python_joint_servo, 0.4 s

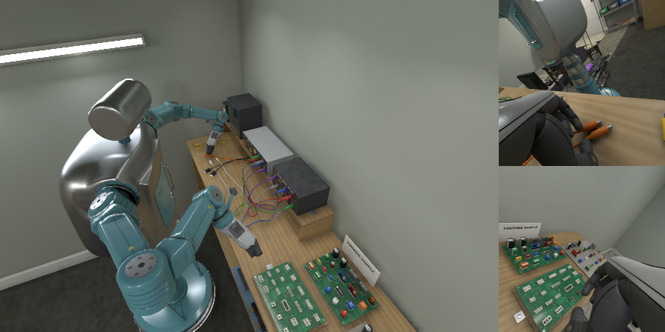R joints 121 63 -116 137 58 -94 133, 436 -300 1023, 17 12 -98, 58 -82 0, 11, tips 17 28 106, 18 66 108, 7 43 74. L joints 44 74 -56 68 110 -98 -120, 303 518 842, -19 8 -98, 37 93 0, 8, tips 18 -31 106, 18 -64 108, 6 -43 75. Torso joints 307. Base. Camera 397 -780 1743, 8 78 -62, 99 -14 -4
right.servo_j([2.118, 1.097, -2.025, 2.396, 1.019, -1.643, 2.315])
right.gripper.move(0.011)
right.move_thumb(0.017, 0.028, 0.106)
right.move_index(0.018, 0.066, 0.108)
right.move_middle(0.007, 0.043, 0.074)
left.servo_j([0.775, 1.291, -0.973, 1.184, 1.920, -1.715, -2.092])
left.gripper.move(0.008)
left.move_thumb(0.018, -0.031, 0.106)
left.move_index(0.018, -0.064, 0.108)
left.move_middle(0.006, -0.043, 0.075)
torso.move(0.307)
base.move(0.000, 0.000, 0.000)

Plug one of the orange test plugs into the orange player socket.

right.servo_j([2.118, 1.095, -2.025, 2.394, 1.019, -1.643, 2.315])
right.gripper.move(0.012)
right.move_middle(0.007, 0.043, 0.073)
left.servo_j([0.809, 1.195, -1.000, 1.127, 1.764, -1.780, -2.274])
left.move_index(0.017, -0.064, 0.108)
